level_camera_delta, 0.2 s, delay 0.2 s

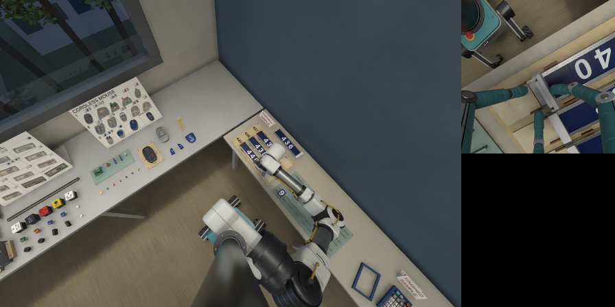R 213 1118 328, 0 100 1, 40 -1 92, 39, tips 0 -24 199, 23 14 201, -23 15 200. Base. Camera 1145, 0 93 36, 100 0 0

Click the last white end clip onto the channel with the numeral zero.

R502513498505500504494t500501500i497498499m502497500 B500500500
